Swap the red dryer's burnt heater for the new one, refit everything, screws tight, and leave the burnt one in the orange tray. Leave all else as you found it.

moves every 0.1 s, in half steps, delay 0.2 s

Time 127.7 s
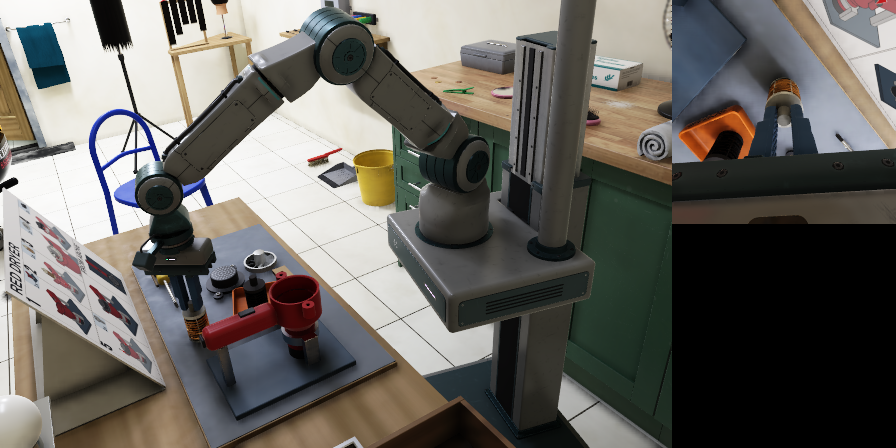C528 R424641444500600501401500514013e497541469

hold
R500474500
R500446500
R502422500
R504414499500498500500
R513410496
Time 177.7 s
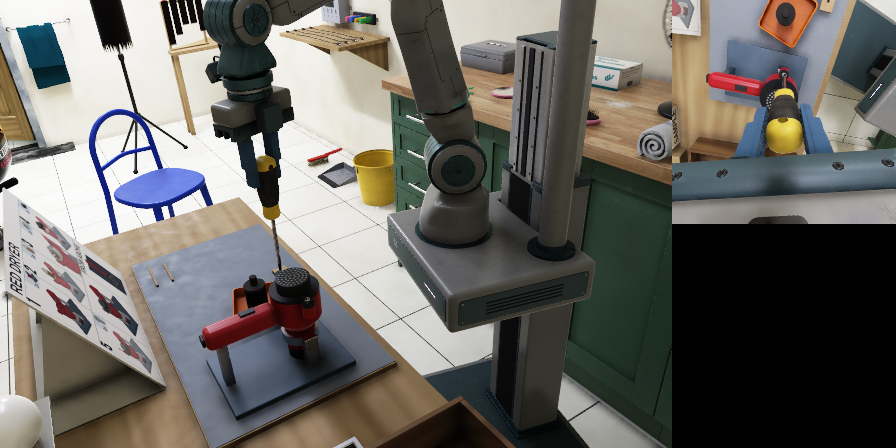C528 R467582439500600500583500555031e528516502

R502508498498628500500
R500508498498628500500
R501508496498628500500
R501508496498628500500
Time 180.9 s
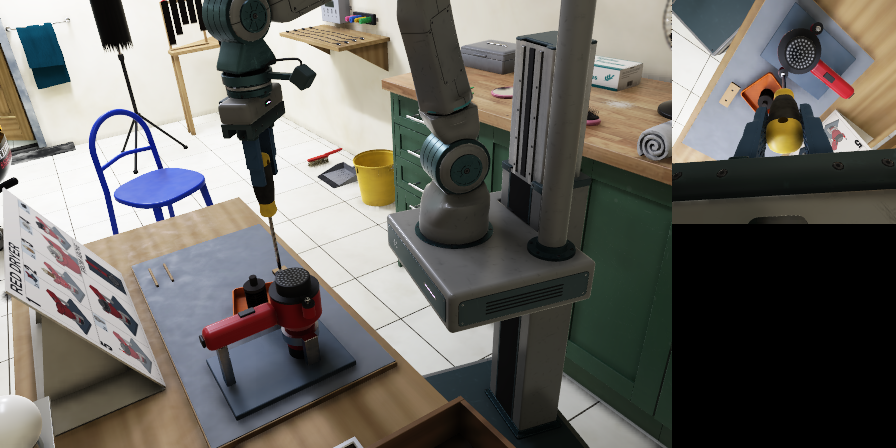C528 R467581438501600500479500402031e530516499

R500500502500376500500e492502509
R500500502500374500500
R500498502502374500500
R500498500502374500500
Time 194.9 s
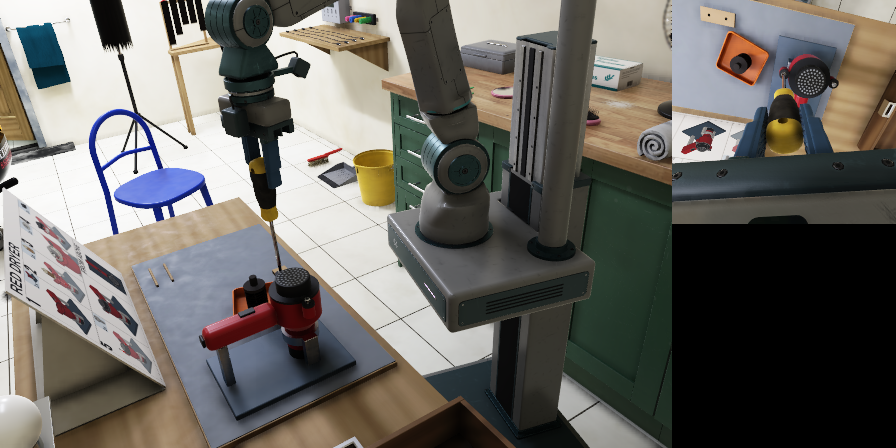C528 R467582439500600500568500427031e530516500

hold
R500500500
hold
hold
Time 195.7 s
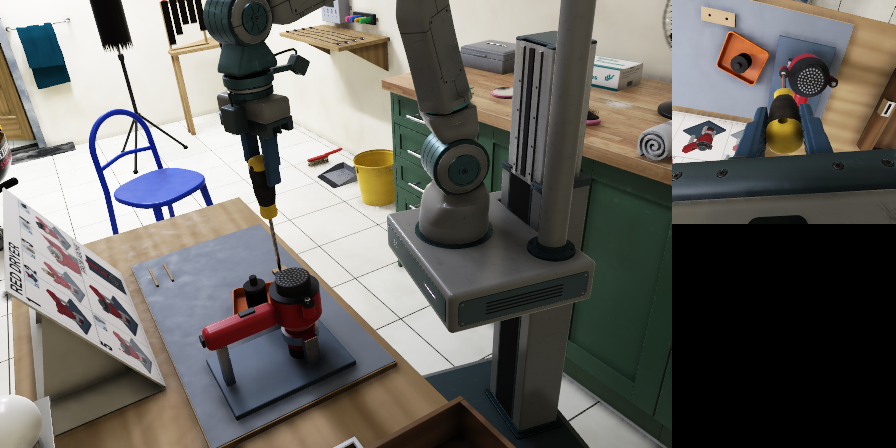C528 R467580439500600500571500430031e530516500

R510486481500392498500
R516496470500382500500
R522498459500380500500
R527500452500380500500
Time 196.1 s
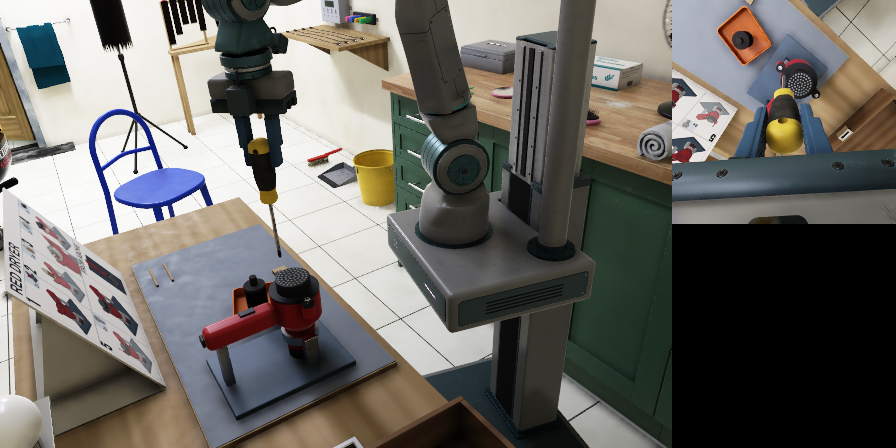C528 R468574436500600500598500478031e529516500

R528500448500380500500
R528500448500380500500
R527500452500380500500
R524500456500380498500e467512494
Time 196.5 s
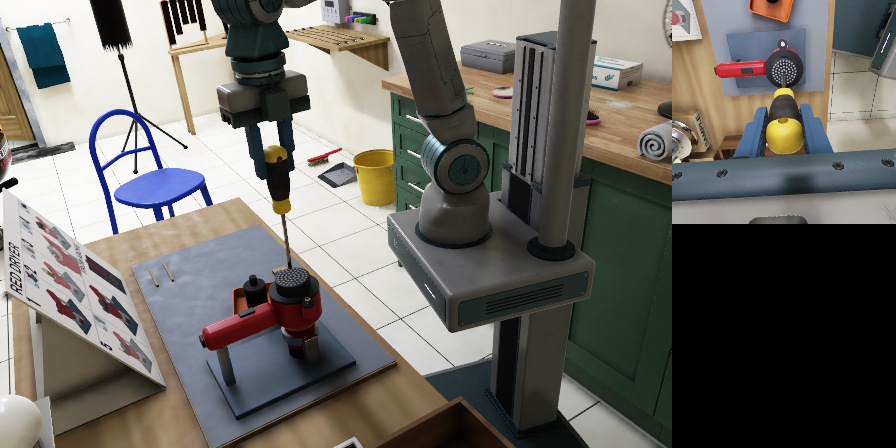C528 R474574426500600500580500560031e526517498

R518498467498380498500e464512497
R510500477498382498500
R506500489500410500500
R503500494500456500500
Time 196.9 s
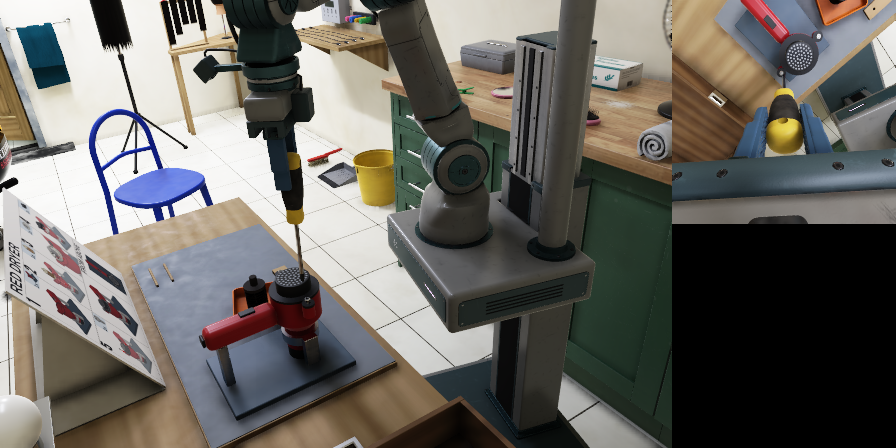C528 R478574418500600500507500600031e520519496

hold
hold
R500502502500500500500
R502520502
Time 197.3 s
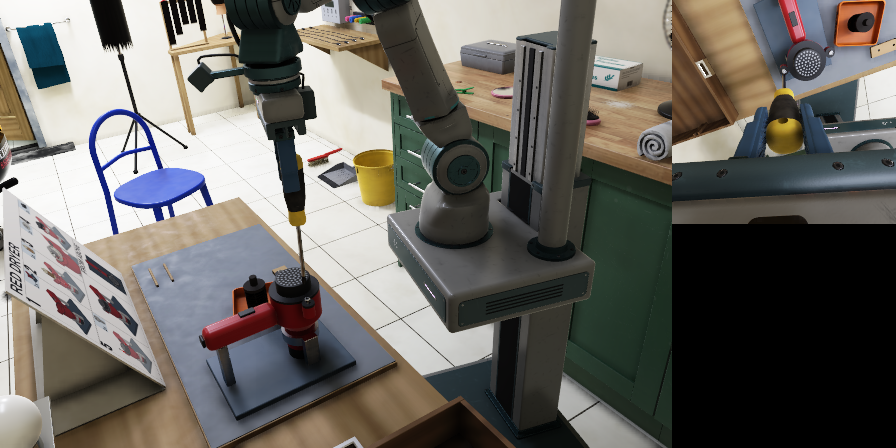C528 R479574417500600500477500597031e517520496

R503540505
R502542502
R502530502500508500500
R500514500500550500500
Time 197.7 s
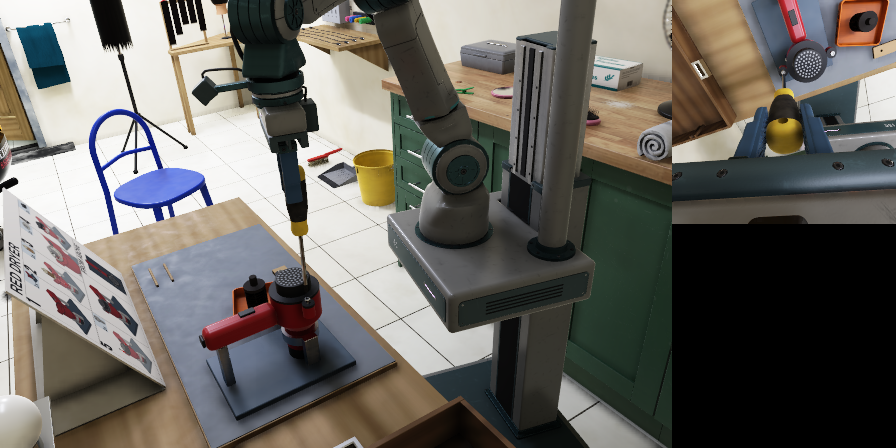C528 R479580418500600500477500597031e517520497

R502506500500596500500
R500508500500620500500
R500506500500626500500
R500506500500626500500
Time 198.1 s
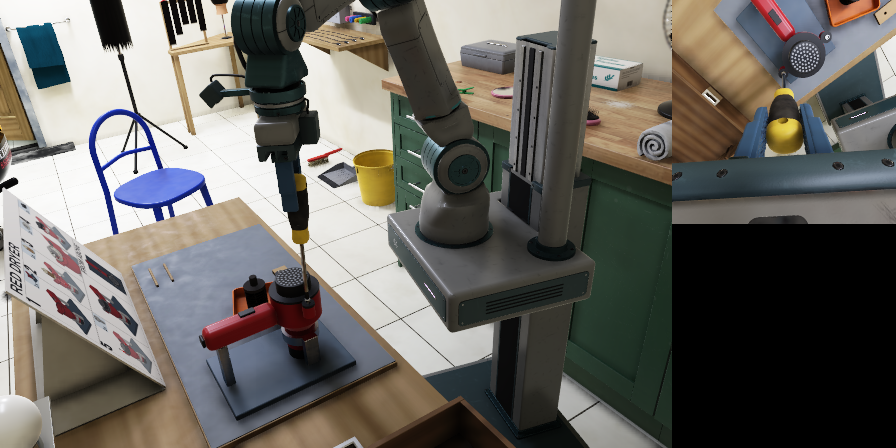C528 R479581418500600500521500598031e519519496

R500506498500626500500
R500508498500626500500
R500508500500628500500
R500508500500628500500
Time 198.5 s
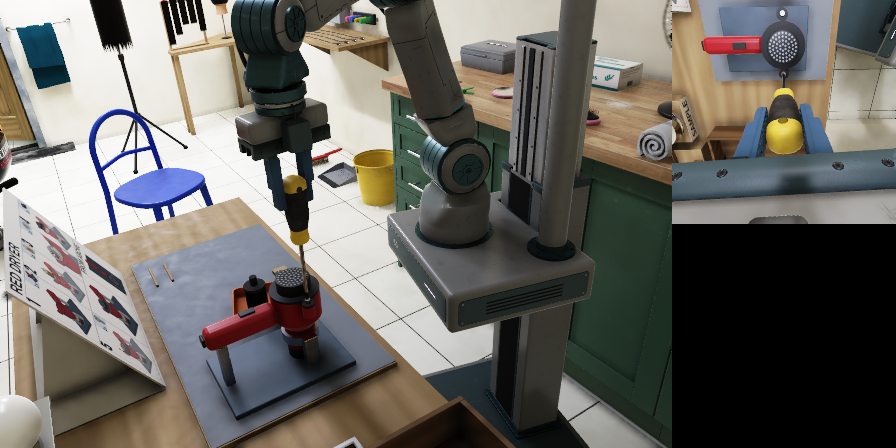C528 R479581418500600500594500535031e524518493

R500508500500626500500
R500506500500626500500
R498506500500626500500
R498506500500628500500
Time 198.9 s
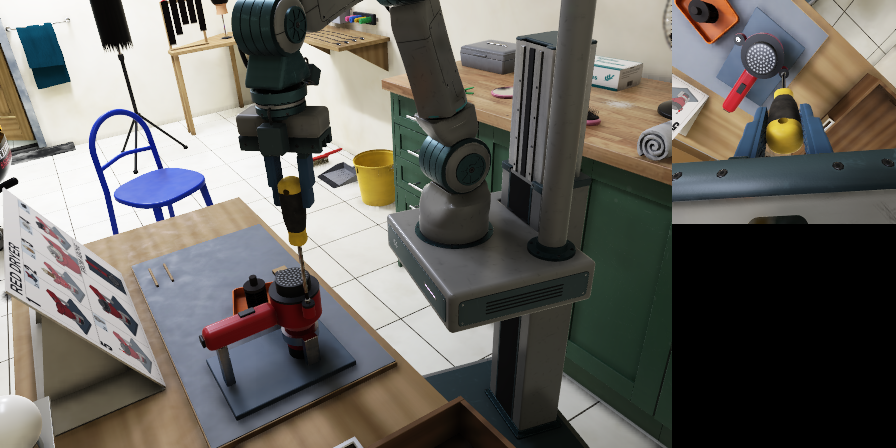C528 R480582418500600499591500458031e526518492

R498506500502628500500
R500506500502626500500
R500506500500626500500
R500506502500626500500
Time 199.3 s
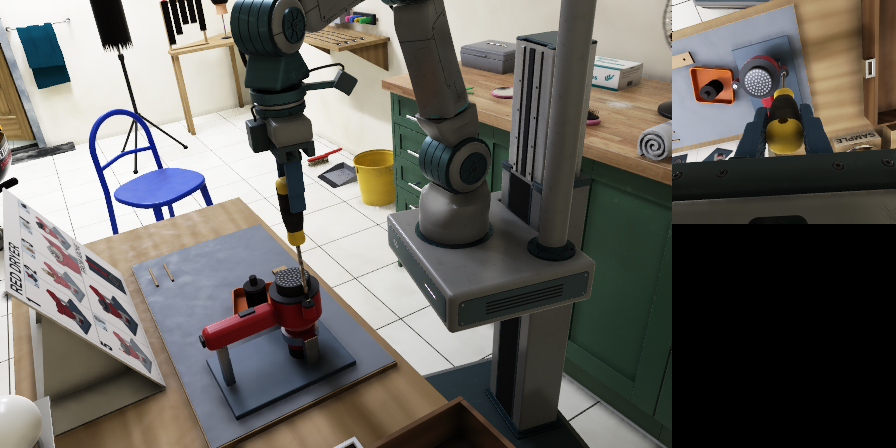C528 R479582417500600500523500403031e527518491

R500506502500626500500
R500506500502626500500
R500506500502628500500
R498506502500628500500
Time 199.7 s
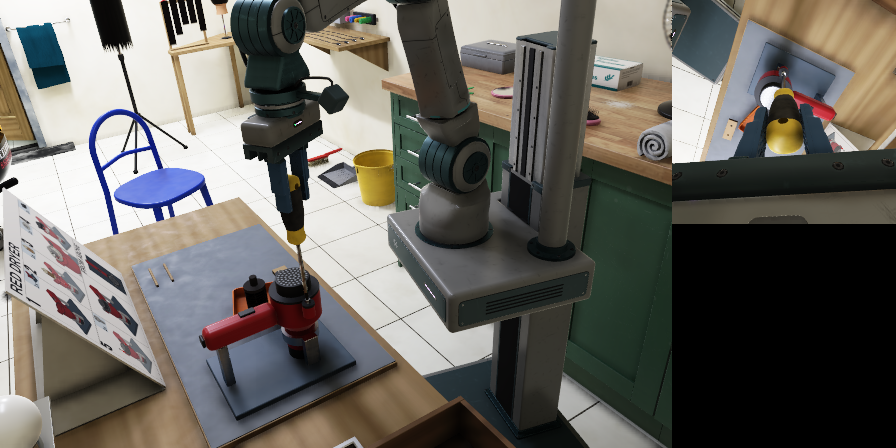C528 R479582417500600499430499428031e529518490

R498506502500618500500
R500506502500576500500
R500506500502532500500
hold
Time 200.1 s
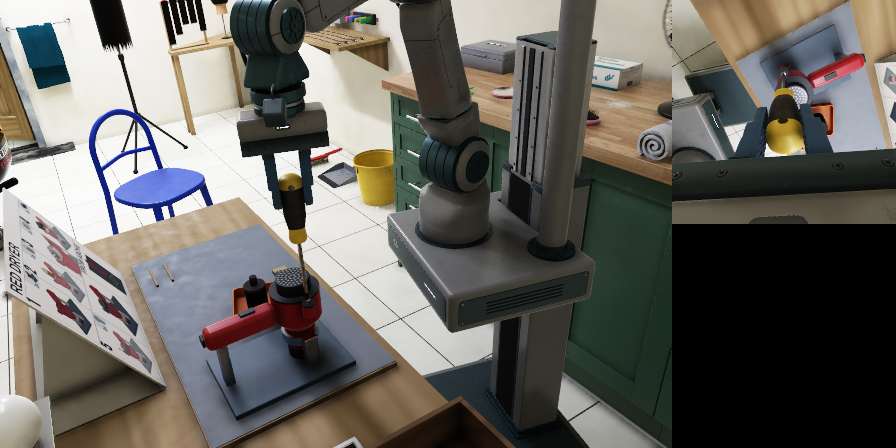C528 R479582417500600499400500493031e530518489

hold
hold
R500496502
R500488500502490498500
R500488500500450498500
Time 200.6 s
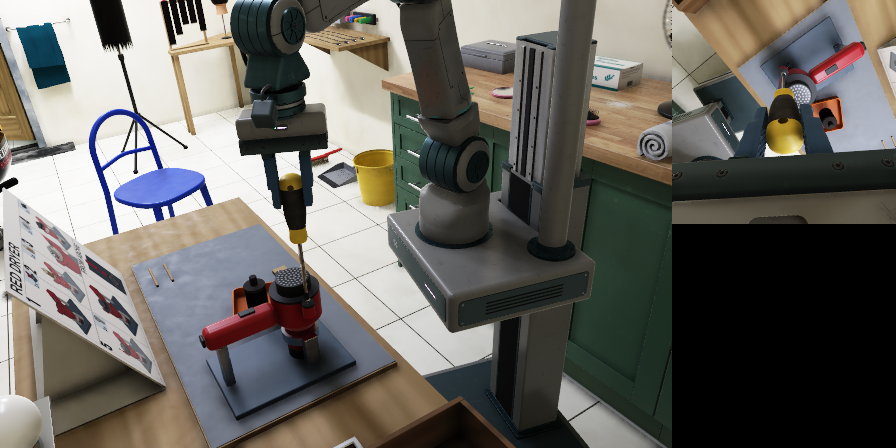C528 R479582417500600499400500500031e530518489

R500494498500404500500
R498498498500380500500e488500508
R500498498500376500500
R500500500500376498500
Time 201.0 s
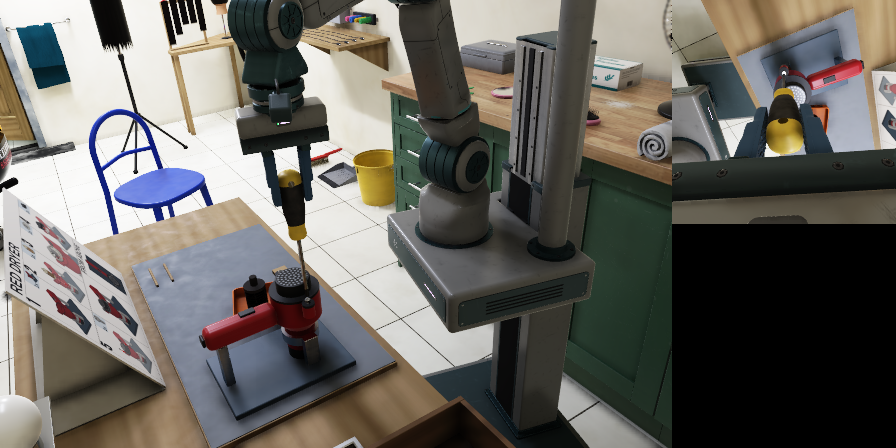C528 R479580417500600500410500456031e529518489

R502500500500374498500
R502500500500374500500
R500498500500374500500
R502498500500376500500
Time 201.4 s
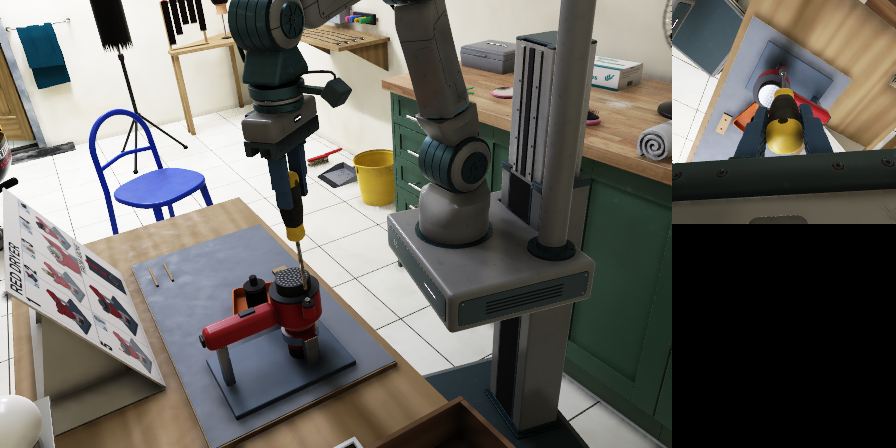C528 R479580417500600500478500402031e527518490

R500500500502376498500
R500500502502374498500
R500500502500374500500
R502500502500374500500
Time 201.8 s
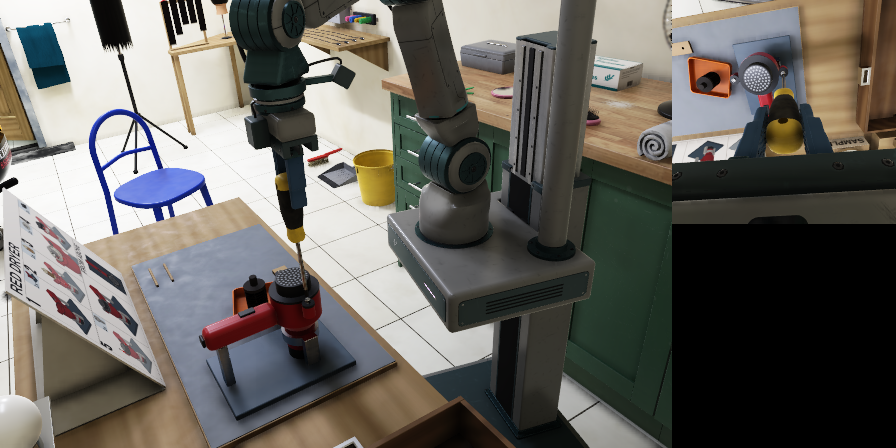C528 R479580417500600500563500422031e526518491

R502498502500374500500
R500498500500374498500
R500500500500376498500e484504509
R500500502500376500500
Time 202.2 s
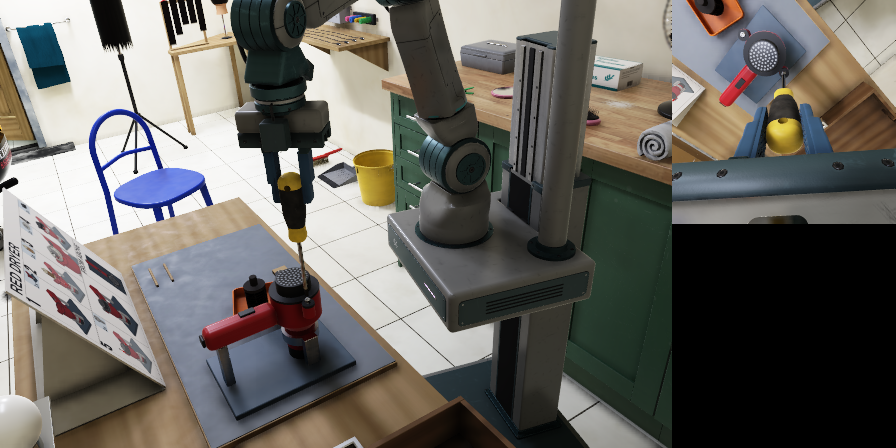C528 R480580417500600500600500501031e525518493

R497500504500374500500
R500498502500374500500
R500500500500374500500
R500500500500374500500
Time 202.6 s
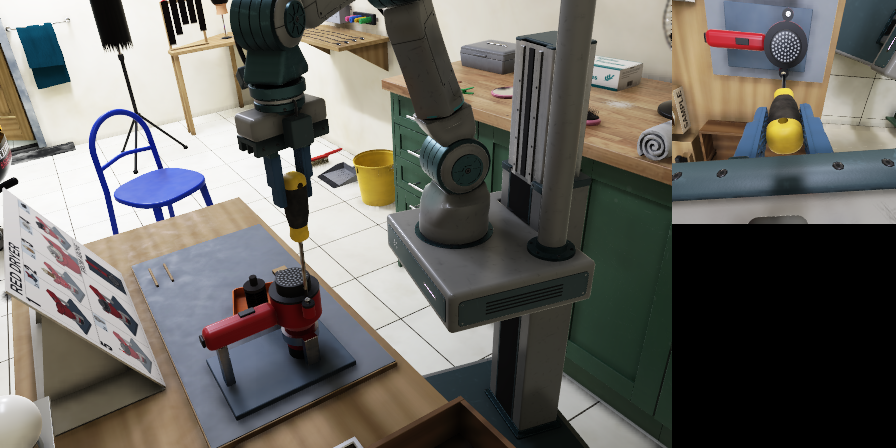C528 R479580418500600500570500571031e522519494

R500500500500384500500
R498508502500426500500e480506509
R500516500500478498500
R500514500500544500500
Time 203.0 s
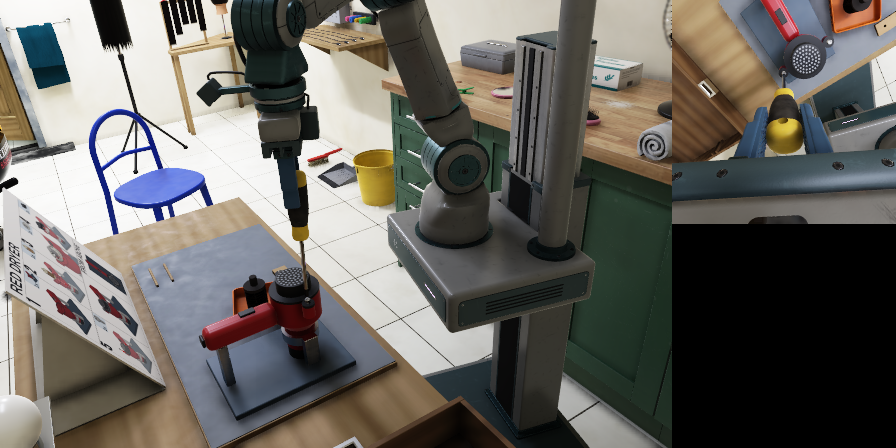C528 R479580418499600500483500598031e518520496

R502506500500594500500
R502506500500622500500
R500504500500626500500
R500504498500628500500
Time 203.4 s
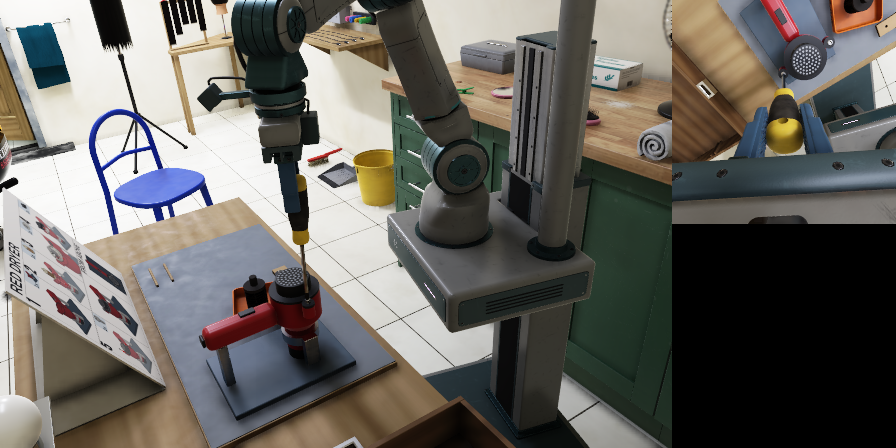C528 R479582418500600500510500600031e519519496

R500504498500628500500
R500506498500628500500
R500506498500626500500
R500506498500626500500
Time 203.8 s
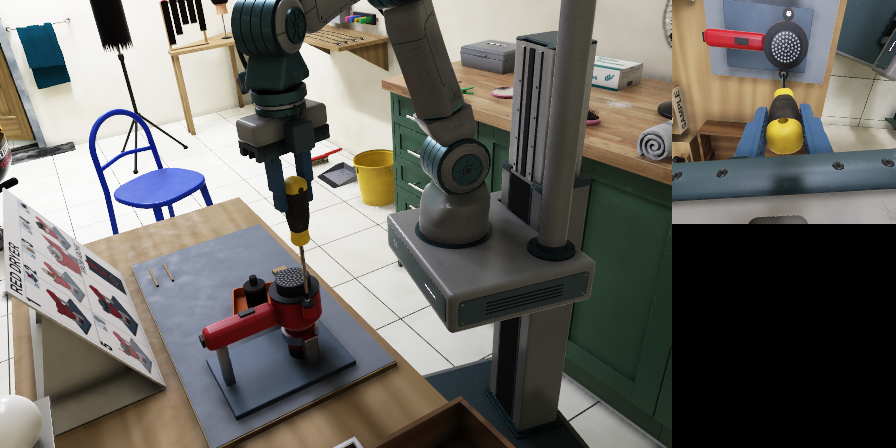C528 R479582418500600500584500554031e523519494

R500506498500628500500
R500506500500628500500
R500506500500628500500
R500506500500628500500
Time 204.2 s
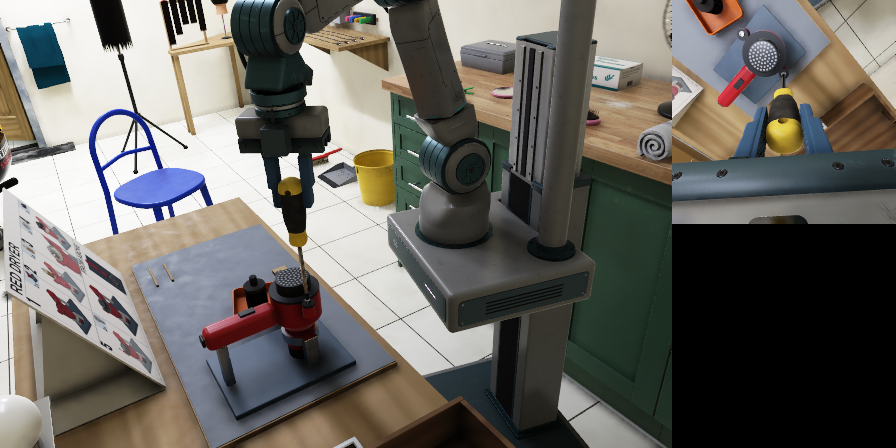C528 R479582417500600500595500468031e525518492

R498506500500626500500
R498506500500626500500
R498506500500628500500
R500506500500628502500
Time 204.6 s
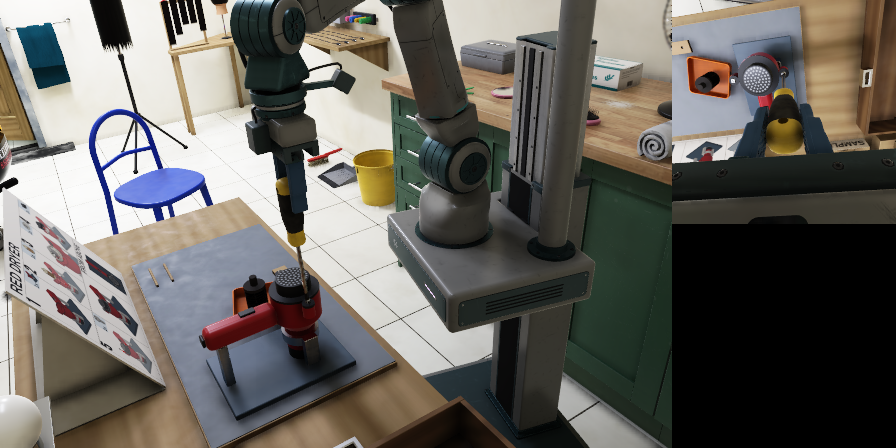C528 R479582417500600500524500403031e527518490

R500506500500628502500
R500506502500628500500
R498506502500628500500
R498506502500626500500
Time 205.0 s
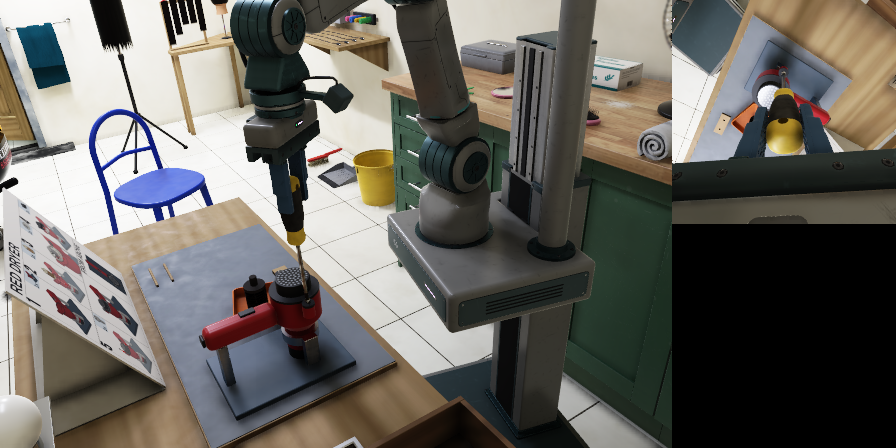C528 R479582417500600500439500421031e529518489

R500506502500618500500
R500506500500578500500
hold
hold
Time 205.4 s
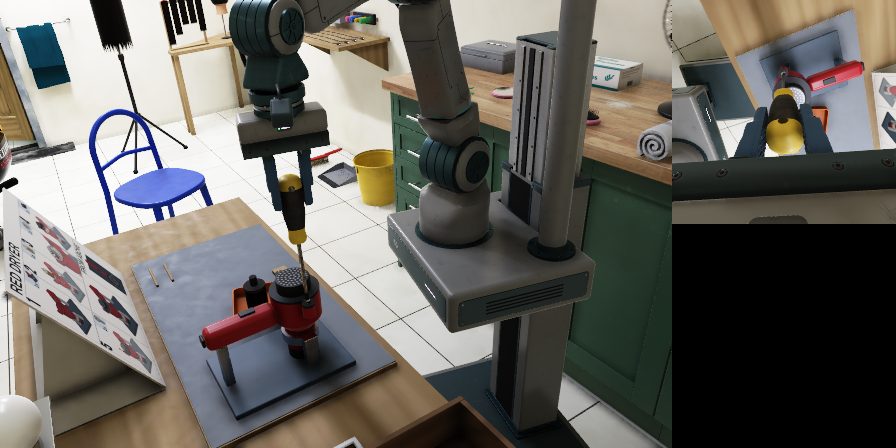C528 R479582417500600499401500485031e530518489

hold
R500496500500502500500
R500488500500494500500
R500488500500452500500
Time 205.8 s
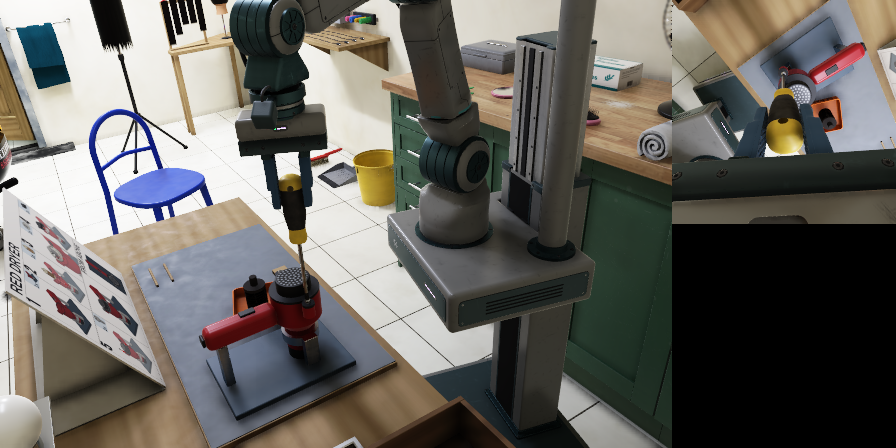C528 R479582417500600500400500499031e530518489

R500494500500404500500
R500498500502380498500
R500498498502376498500e487500506
R500500498500374498500
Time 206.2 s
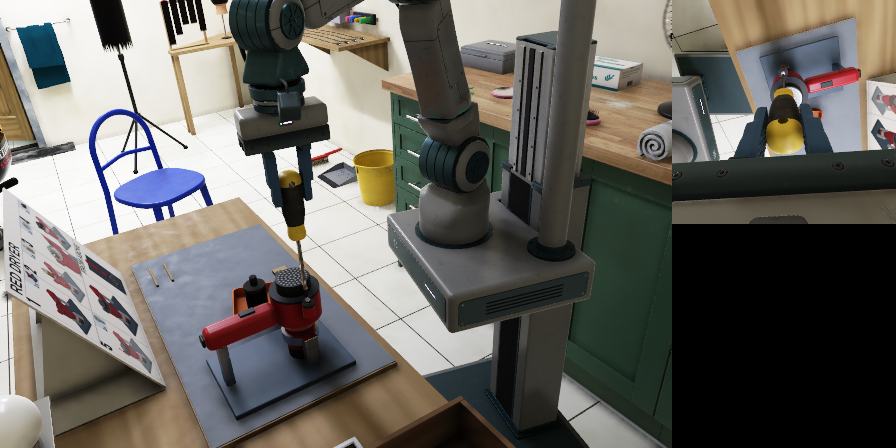C528 R479580417500600500410500456031e530518489

R500500500498374498500
R502500500500374500500
R502498500500376500500
R502498500500376500500
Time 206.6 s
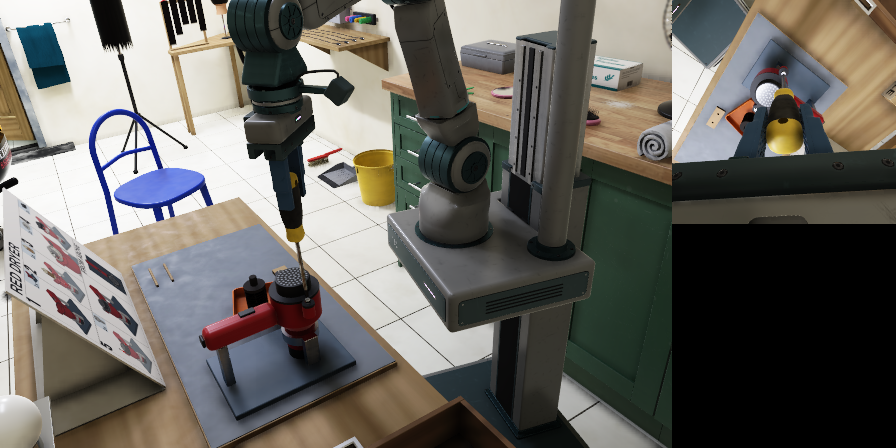C528 R479580417501600500478500402031e528518490

R500500502500374498500
R500500502500374500500
R502498502500374500500
R502498502500374500500
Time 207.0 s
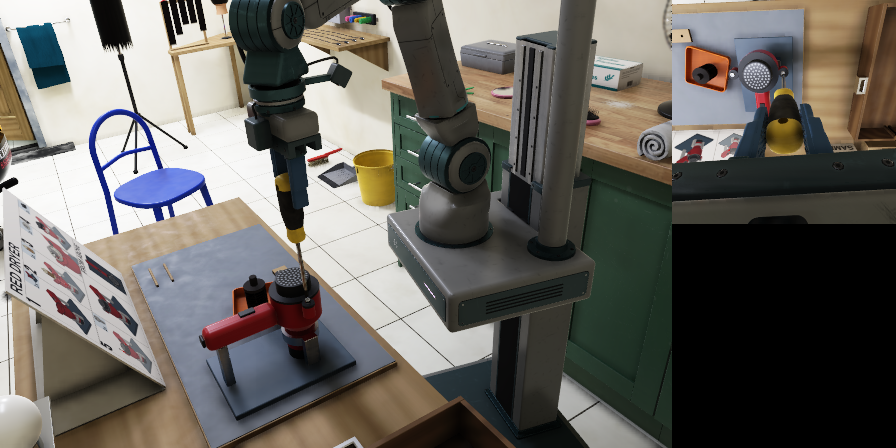C528 R479580417500600500571500430031e526518491

R500500502502374500500
R500500500502374500500
R500500500500376498500e484504509
R500500502500376498500
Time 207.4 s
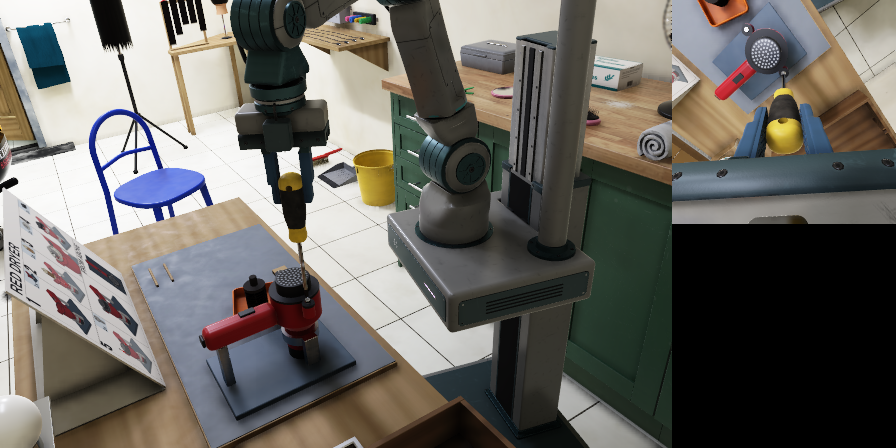C528 R479580417500600500600500501031e526518492

R497500504500374500500
R500498500500374500500
R500498500500374500500
R498500502500374500500
